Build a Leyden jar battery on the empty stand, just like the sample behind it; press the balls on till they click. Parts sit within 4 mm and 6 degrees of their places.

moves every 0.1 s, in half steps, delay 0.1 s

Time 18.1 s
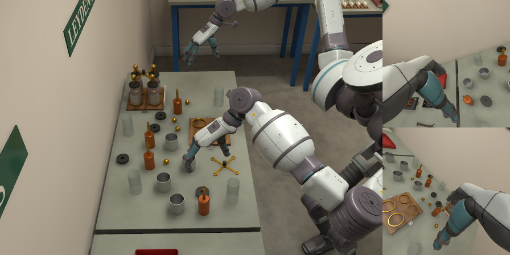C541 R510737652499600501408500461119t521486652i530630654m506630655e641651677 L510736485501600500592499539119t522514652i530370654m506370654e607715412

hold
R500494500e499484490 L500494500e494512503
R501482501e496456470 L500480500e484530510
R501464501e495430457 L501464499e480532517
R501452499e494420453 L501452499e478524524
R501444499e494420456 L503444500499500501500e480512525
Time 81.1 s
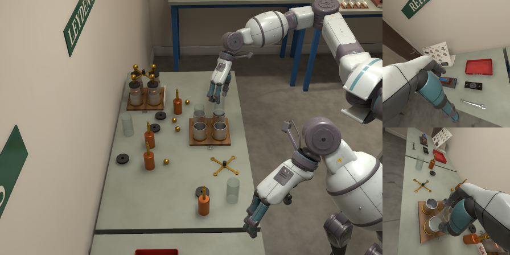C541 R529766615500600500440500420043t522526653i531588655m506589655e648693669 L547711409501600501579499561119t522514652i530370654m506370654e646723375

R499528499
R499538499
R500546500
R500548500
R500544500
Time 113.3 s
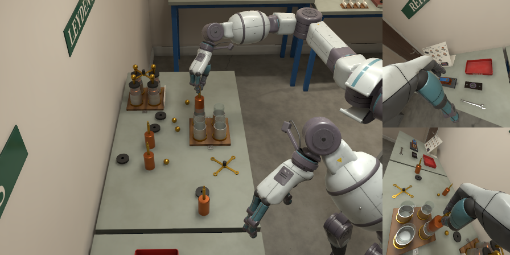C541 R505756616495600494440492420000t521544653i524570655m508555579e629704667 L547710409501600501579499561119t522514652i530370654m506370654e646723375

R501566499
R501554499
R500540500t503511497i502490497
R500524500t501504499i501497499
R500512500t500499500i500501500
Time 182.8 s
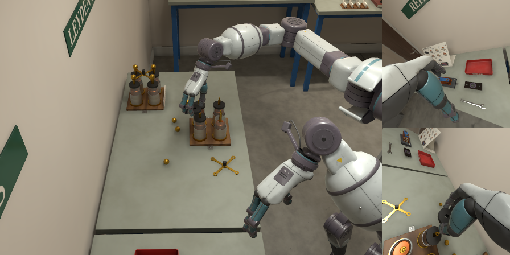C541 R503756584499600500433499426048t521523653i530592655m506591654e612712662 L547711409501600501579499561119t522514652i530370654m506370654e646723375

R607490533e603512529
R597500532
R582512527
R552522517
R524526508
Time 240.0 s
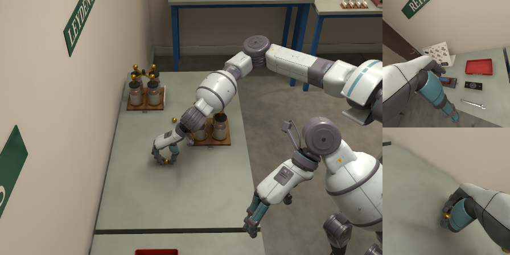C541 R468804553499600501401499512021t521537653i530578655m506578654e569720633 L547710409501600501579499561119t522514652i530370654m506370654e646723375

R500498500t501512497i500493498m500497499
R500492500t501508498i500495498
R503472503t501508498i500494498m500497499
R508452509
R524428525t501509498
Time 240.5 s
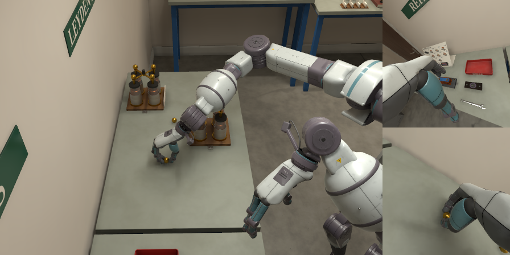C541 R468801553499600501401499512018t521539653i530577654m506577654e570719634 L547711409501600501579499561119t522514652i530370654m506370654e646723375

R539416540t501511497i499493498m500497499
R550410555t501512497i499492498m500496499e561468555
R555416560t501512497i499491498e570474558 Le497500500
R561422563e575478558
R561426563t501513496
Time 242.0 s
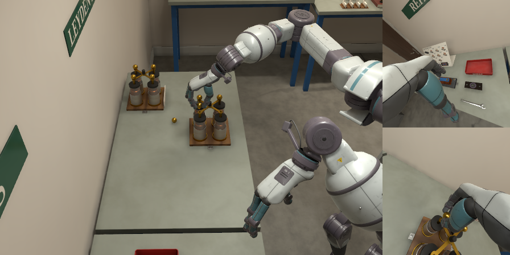C541 R505759592499600500401499512017t521540653i530577655m506577654e619704664 L547710409501600501579499561119t522514652i530370654m506370654e646723375

hold
R500502500
hold
hold
R500500500
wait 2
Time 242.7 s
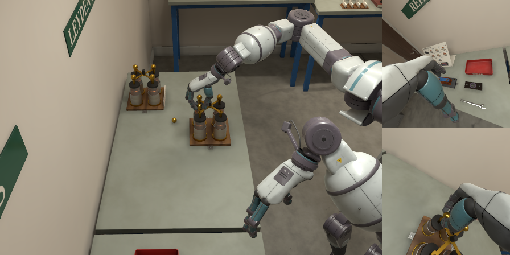C541 R505760592499600500401499512017t521540653i530577655m506577654e619704664 L547711409501600501579499561119t522514652i530370654m506370654e646723375

R503506500
R503512500
R501514499
R500512500
R500510500
R500510500
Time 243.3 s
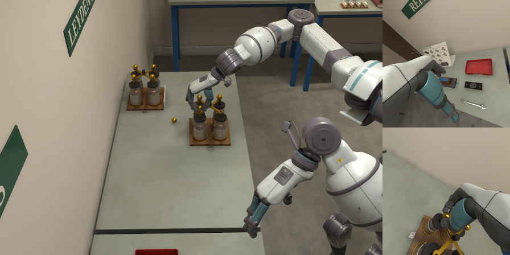C541 R506763592499600500401499512017t521540653i530577655m506577654e620704664 L547710409501600501579499561119t522514652i530370654m506370654e646723375

R500508500
R500506500
hold
hold
Rt501512497i500491497m500495498
hold
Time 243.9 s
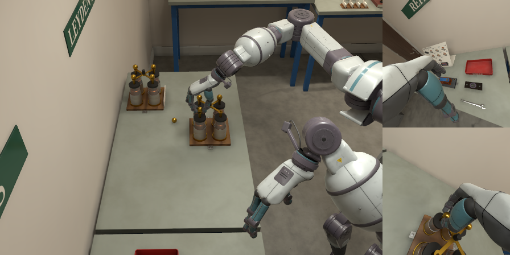C541 R506764592499600500401499512017t521540653i530577655m506577654e620704664 L547710409501600501579499561119t522514652i530370654m506370654e646723375

hold
Rt500506499i500496499m500498500
Rt500501500i500501500m500501500
Rt500500499
Ri500501500m500501500
Rt500499500i500501500m500501500
R500502500i500502500m500502500
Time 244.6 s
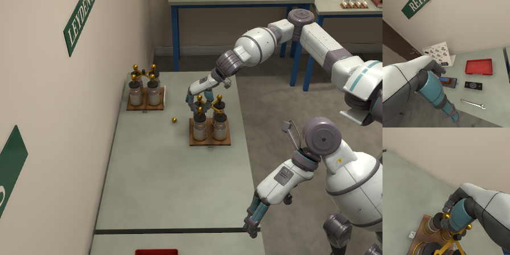C541 R506764592499600500401499512020t521538653i530578655m505578654e620704664 L547710409501600501579499561119t522514652i530370654m506370654e646723375

Rt500497500i499504500m500504500
hold
hold
Ri500501500
R500494500t500499501
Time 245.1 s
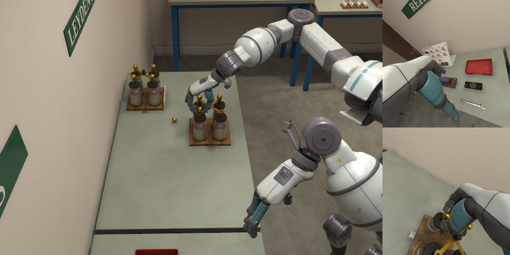C541 R506764592499600500401499512027t521535652i529582655m505582654e620704664 L547710409501600501579499561119t522514652i530370654m506370654e646723375

R500486500
R499476501t501502501i500496500m500497500
R496470501t501505500i500495500m500495500e497508500
R496474501t501506500i500495500e497508500
R497486500t500505500i500495500m500495500
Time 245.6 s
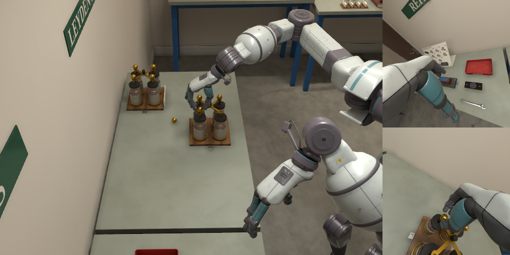C541 R505759592499600500401499512021t521537653i529578655m505579654e620704665 L547710409501600501579499561119t522514652i530370654m506370654e646723375

R500496500t500505500i500495500m500495500
Rt500505500i500495500m500495500
Rt500505500i501494500m500495500
R500502500t500505500i501494500m500495500
R500504500t500505500i500494500m500495500
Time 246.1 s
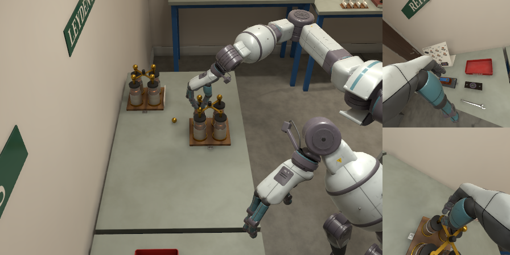C541 R505758592499600500401499512006t522545654i530571655m505571654e619704664 L547710409501600501579499561119t522514652i530370654m506370654e646723375

R500508500t500505500i500495500m500495500
R500512500t500501500i500498500m501500500
R500516500t500506498i500495498m501498499
R500520500
R500524500
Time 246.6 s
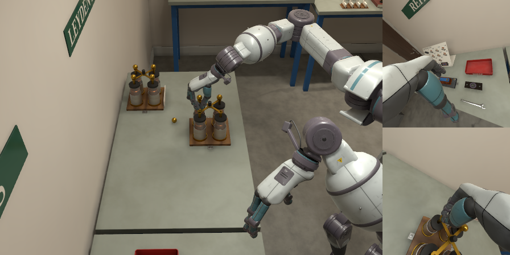C541 R505760592499600500401499512000t522549653i530565655m506567654e619704664 L547710409501600501579499561119t522514652i530370654m506370654e646723375

R500526500
R499526501
R499526501
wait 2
R499504501t500503499i500498499m500499500
R497482503500498497500t499500500i500500499m500499500
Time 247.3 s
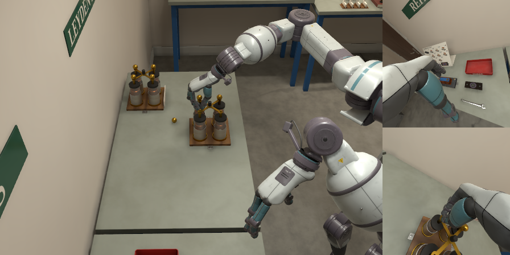C541 R505760592498600501401498512000t522549653i530565654m506567654e619704664 L548710409501600501579499561119t522514652i530370654m506370654e646723375

R484470515499490499500t500499500i500501500m500500499
R473468529499480501500t500497500i500505500m500504500e507504502
R461486543499470501500t500493500i500508501m500508501e510512504
R454508550500464500500t500490500i500510500m500511501
R448524556499460499500t499489500i500511500m500512500
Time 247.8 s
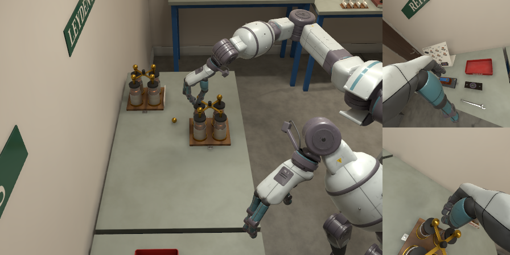C541 R500755597499600501400499499004t522546653i530570654m506570654e620704665 L547710409501600501579499561119t522514652i530370654m506370654e646723375

R447534557500460500500t500488500i500511500m500512500
R447542557499462501500t500492500m500507500e482516495
R448550556499462501500e473524492
R448560556499462501500e468526489
R449572554499462501500e458526485
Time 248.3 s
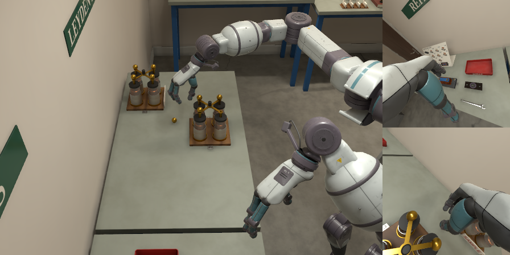C541 R487764611500600500406500465032t522532653i530584655m506585654e616707664 L547710409501600501579499561119t522514652i530370654m506370654e646723375

R454584550500464500500e455526482
R460594544501470501500
R471596531501478501500
R484590518501488501500
R494568508501494501500
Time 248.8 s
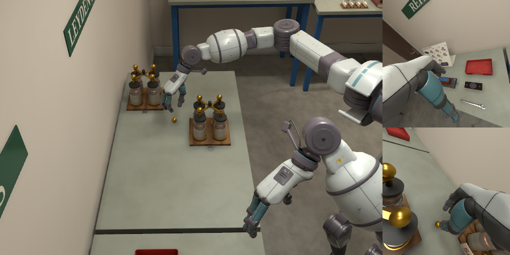C541 R476786623500600499420500440033t522532653i530584655m506585654e604714659 L547710409501600500579499561119t522514652i530370654m506370654e646723375

R500544503
R501520501
hold
hold
hold
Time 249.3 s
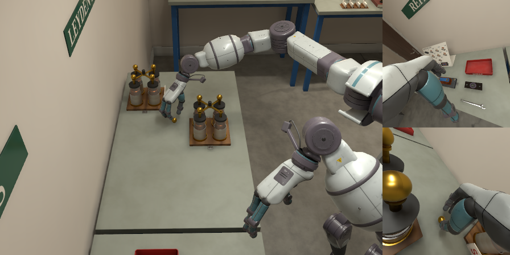C541 R475796624500600500422500438033t522532653i530584655m506585654e601714657 L547710409501600501579499561119t522514652i530370654m506370654e646723375

R500520500
R503538500
R501544501
R500534500
R500520500
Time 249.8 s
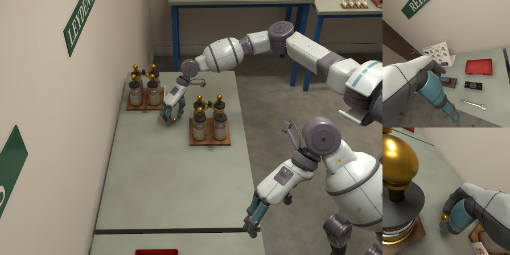C541 R476803624500600500422500438033t522532653i530584655m506585654e600715657 L547710409501600501579499561119t522514652i530370654m506370654e646723375

R501510499
hold
hold
hold
R500500500500502500500t500502500i499498500m500499500
Rt500506500i499495500m500496500
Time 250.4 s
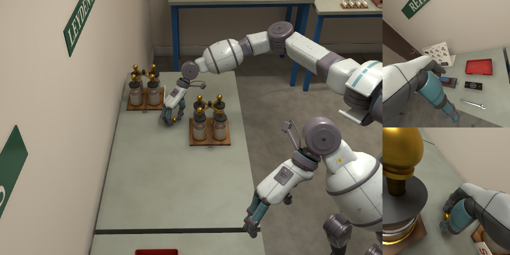C541 R476805624500600500422500438033t522532653i530584655m506585654e600715656 L547710409501600501579499561119t522514652i530370654m506370654e646723375

Rt500505500m500492500
Rt500504500i500495500m500491500
Rt500503500i500495500m500496500
Rt500503500i500495500m500501500
R500498500t500502499i500498499m500500499
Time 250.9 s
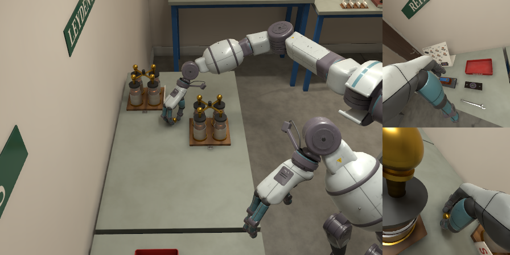C541 R476805624500600500421500438020t522537653i530577655m506577654e600715656 L547710409501600501579499561119t522514652i530370654m506370654e646723375

R500490500t500507498i500496498m500497499
R500472500i500497498m500497499e511504506
R500448500t500505499m500498500
R501416501t500506499
R504394499t500507498i500497499m500497499
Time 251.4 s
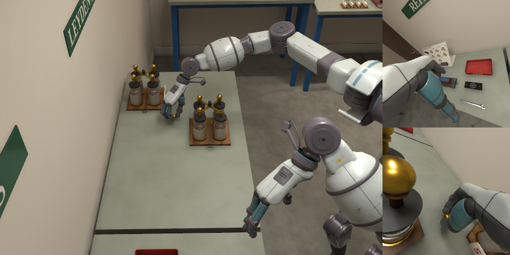C541 R476797624499600500421499438017t522539653i530575654m506577654e601715657 L547710409501600501579499561119t522514652i530370654m506370654e646723375

R511384495t500508498i500496499m500496498
R520384486t500509497i500495499m500495498e529492513
R534390478t500510497i500494498e534492515
R547396471e538492516
R563410464t500511497i500494498m500494498
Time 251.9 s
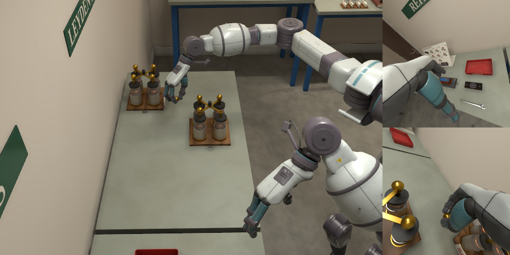C541 R481769621499600500421499438016t522540652i530575653m506577654e609712661 L547711409501600501579499561119t522514652i530370654m506370654e646723375

R572416456
R583434451
R590448447e562492518
R597466442e563496517
R600478440e565498515
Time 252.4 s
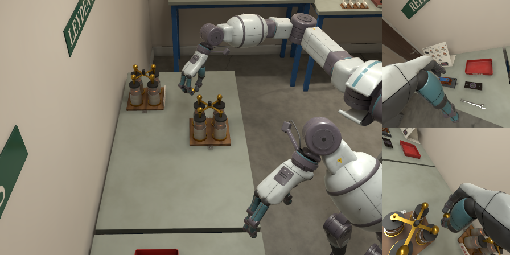C541 R501751609499600501421499439015t522540652i530574653m505577654e623709666 L547711409501600501579499561119t522514652i530370654m506370654e646723375

R602494438e565492513
R599510441e568496513
R589530448e562498510
R572542456e547498505
R546546473e531500503
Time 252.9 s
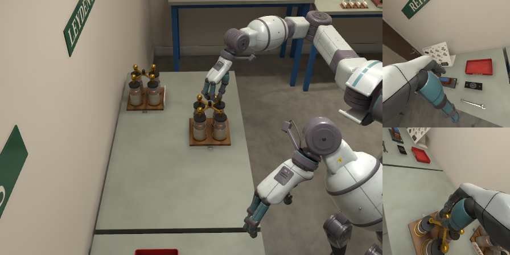C541 R525753595499600501421499439015t522540652i530574653m505577654e640708670 L547710409501600501579499561119t522514652i530370654m506370654e646723375

R519538488e513504502
R504526496
R500514500
R500506500i499495499m501493497
R500504500
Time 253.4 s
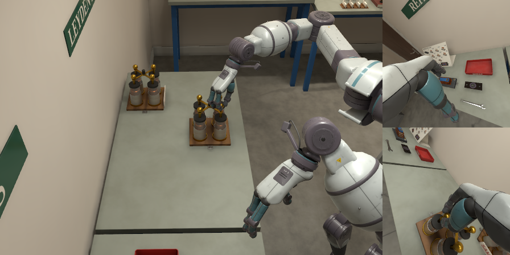C541 R529760593499600500421500438015t522540652i530574653m505577654e645708670 L547711409501600501579499561119t522514652i530370654m506370654e646723375

R500502500
hold
hold
R499504499
R500508497
R500510497
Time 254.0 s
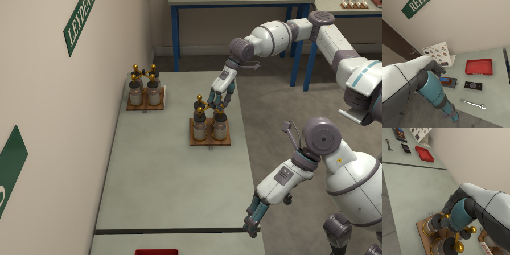C541 R529761592500600500421500438015t522540652i529574654m505576654e644708670 L547710409501600501579499561119t522514652i530370654m506370654e646723375

R499510499
R500512500
R500510500
R500508500
R500506500
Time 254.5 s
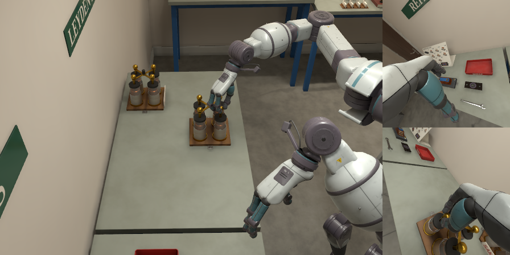C541 R529763592500600500421500438015t522540652i529574654m505576654e644708670 L547710409501600501579499561119t522514652i530370654m506370654e646723375

hold
hold
hold
Rt500506499i500498500m500497499
Rt500499500i500499500m500499500
Ri500501500m500501500
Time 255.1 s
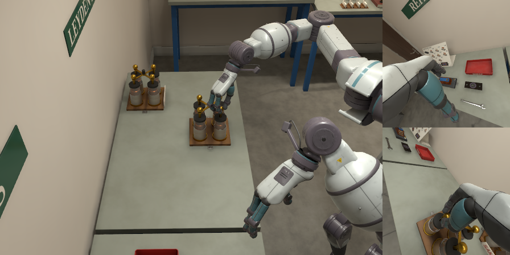C541 R529764592499600500421499438015t522540652i529574654m505576654e644708670 L547710409501600501579499561119t522514652i530370654m506370654e646723375

hold
Rt500499500i500502500m500501500
Rm500501500
Rt500497500i500503500m500503500
Ri500503500
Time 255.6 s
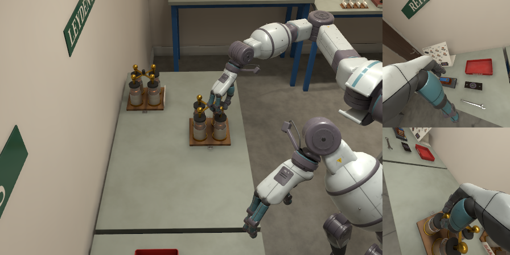C541 R529764592500600500421500438020t522537653i530576654m505578654e644708670 L547710409501600501579499561119t522514652i530370654m506370654e646723375

Ri500502500
Ri500502500m500501500
R500494500i500502500
R500486500t500499500i500503500m500501500
R499478499t500502501i500498501m501497501
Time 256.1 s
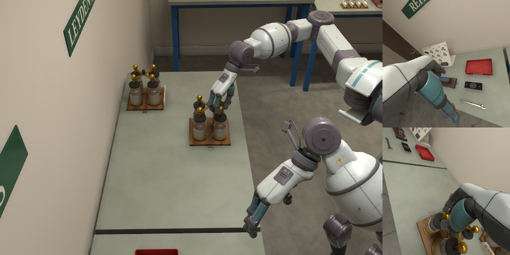C541 R529763592499600500421499438025t522535653i530580654m505581654e644708670 L547710409501600501579499561119t522514652i530370654m506370654e646723375

R497472500t500503501m501496501
R497476500t500504500i500496500m500495500
R497486500t499505500i500494500m500494500e493506498
Rt499505500i500494500m500494500
Ri500494500m500494500
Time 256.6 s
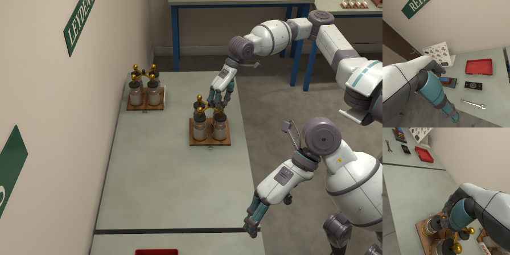C541 R529758592499600500421499438016t521540653i530576655m506575655e644708670 L547710409501600501579499561119t522514652i530370654m506370654e646723375

Rt500505500i500493500m500494500
Rt500505500i500494500m500494500
R500504500t500505500i500493500m500494500
R500510500t500505500
R500514500t500505500i500497499
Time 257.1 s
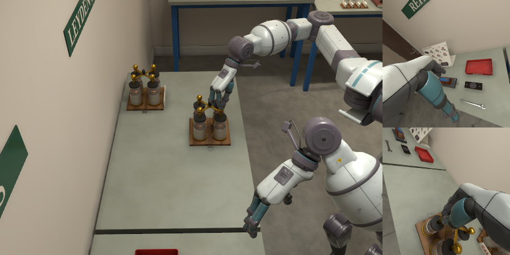C541 R529759592500600500421500438000t521547653i530566655m506566655e643708670 L547710409501600501579499561119t522514652i530370654m506370654e646723375

R500516500t500503499i500496499m500498499
R501520501t501508497i500495498m500498499
R501526501
R500526500t501510497i500495498m500497499
R499526501t501511497i500495498
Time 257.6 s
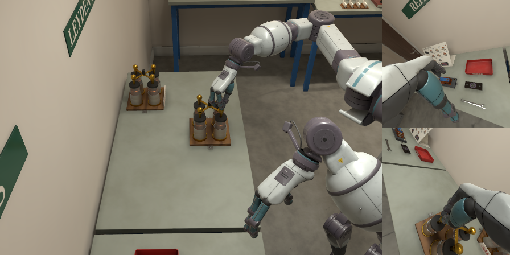C541 R529760592498600500421499438000t521548653i530563654m506564653e644708670 L547710409501600501579499561119t522514652i530370654m506370654e646723375

R499526501
R500526503t501513496i499494497m501496499
hold
Rt501514495i499493497
Rt501513496i500491498m500494499
R499516501t501508498i500494499m500496500
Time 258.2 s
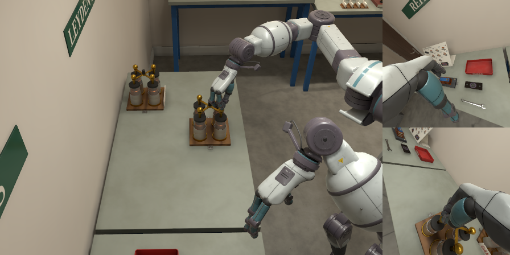C541 R529760592498600500421499438000t522548653i530562654m506564653e644708670 L548710409501600501579499561119t522514652i530370654m506370654e646723375

R499494501t500506498i500496499
R503474500t500504498i500499499m501500500e500504500
R510454496t500493500i500512502m500510501
R527438488t501479501i501525502m500527502
R546428478t501476501i501529502m500523501
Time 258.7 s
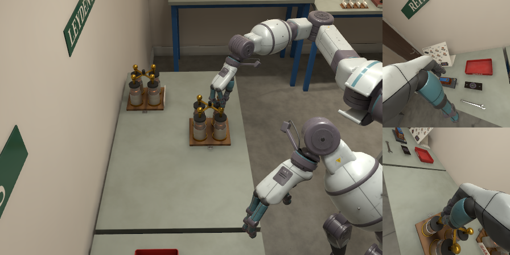C541 R529755592499600500421499438000t521546653i530561654m506565654e644708670 L546711409501600501579499561119t522514652i530370654m506370654e646723375

R556428471t500482500i500518498m500515499e523492500
R556434471t500492499i499513498m500510499e520500500
R547450477
R533468485
R520486492m500501500
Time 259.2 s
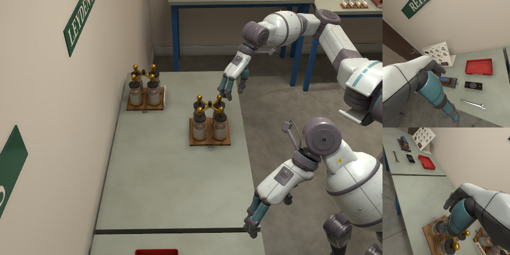C541 R542738586499600500421499438049t521523653i530591655m506592654e650707670 L547710409501600501579499561119t522514652i530370654m506370654e646723375

hold
R501500499
hold
hold
hold
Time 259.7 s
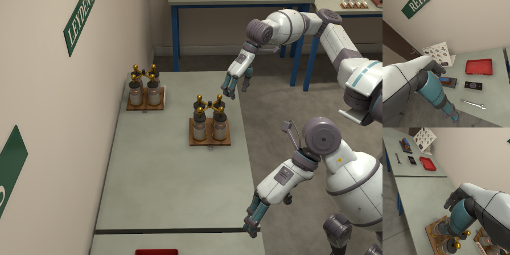C541 R545736584499600500421499438051t521523653i530593655m506593655e651706670 L547710409501600501579499561119t522514652i530370654m506370654e646723375

hold
hold
hold
hold
hold
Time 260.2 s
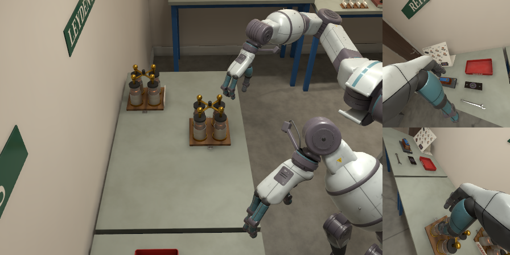C541 R545736584499600500421499438051t521522653i530593655m506593655e651706670 L547710409501600501579499561119t522514652i530370654m506370654e646723375

hold
hold
hold
hold
hold
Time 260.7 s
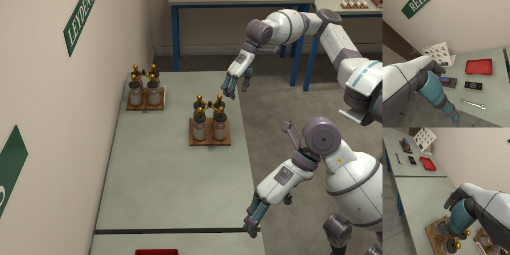C541 R545736584499600500421499438051t521522653i530593655m506593655e651706670 L547710409501600501579499561119t522514652i530370654m506370654e646723375

done
